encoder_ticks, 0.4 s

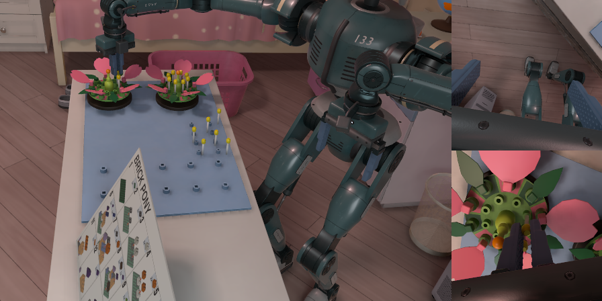R joints 70 71 -66 69 -97 92 83, 460 -556 100, 0 1 -100, -100 -4 0, 11. L joints 119 57 -101 110 -70 97 -127, 409 252 257, 0 0 -100, 0 -100 0, 110. Torso joints 360. Base. Camera 1157 625 858, -57 -55 -61, -74 66 10
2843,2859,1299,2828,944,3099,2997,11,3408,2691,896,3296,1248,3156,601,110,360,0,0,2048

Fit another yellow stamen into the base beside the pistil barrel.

2829,2855,1295,2821,946,3082,2994,0,3407,2687,896,3292,1249,3156,602,110,360,0,0,2048
